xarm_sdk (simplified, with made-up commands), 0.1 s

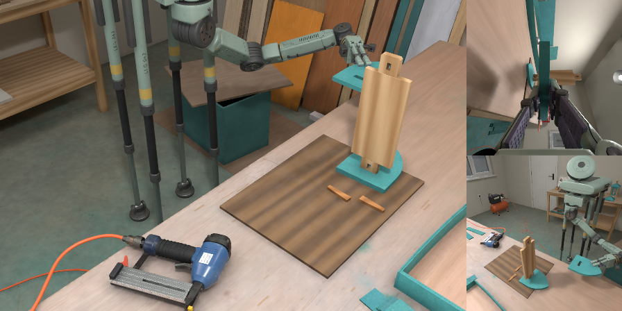R 598 430 125, 84 -54 -4, 1 -5 100, 15. Base. Camera 1542 -860 884, -64 49 -59, 62 79 0
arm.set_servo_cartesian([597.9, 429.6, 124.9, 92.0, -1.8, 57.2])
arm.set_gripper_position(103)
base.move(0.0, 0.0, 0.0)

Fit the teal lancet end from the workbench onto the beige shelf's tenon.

arm.set_servo_cartesian([621.4, 409.1, 171.5, 92.2, -2.8, 57.5])
arm.set_gripper_position(0)
